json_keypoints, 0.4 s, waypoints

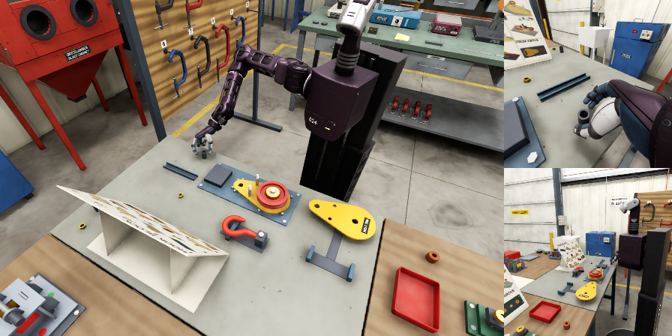R 395 -372 32, 42 45 -79, 74 -68 0, 39, tips 12 14 105, 20 65 105, 5 65 106, -8 34 56, -18 33 50. Base. Camera 844 371 787, -50 -50 -71, -72 70 2
{"arm": {"points": [345.3, -426.4, 126.6, 373.7, -352.2, 32.0, 417.0, -392.0, 32.0], "thumb": [12.5, 13.8, 104.6], "index": [19.7, 65.3, 105.0], "middle": [4.9, 65.2, 105.6], "ring": [-8.2, 34.0, 55.9], "little": [-17.8, 33.0, 50.4]}, "base": [0.0, 0.0, 0.000]}

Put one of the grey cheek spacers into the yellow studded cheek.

{"arm": {"points": [345.1, -426.3, 126.4, 380.3, -358.3, 31.8, 410.0, -385.6, 31.8], "thumb": [12.5, 23.6, 104.7], "index": [19.7, 54.8, 105.9], "middle": [4.9, 54.8, 105.6], "ring": [-8.2, 34.0, 56.1], "little": [-17.6, 33.1, 50.5]}}
